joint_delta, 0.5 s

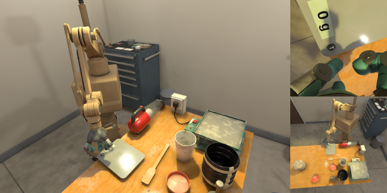R joints 89 65 157 0 69 0, 45 -640 68, 1 -35 -94, 2 -94 35, 28, tips 0 -3 115, 30 17 96, -30 17 96. Torso joints 191. Camera 234 -1249 721, 10 85 -52, 99 -16 -7

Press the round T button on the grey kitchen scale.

R496547523492499504499t500500500i500500501m500500501
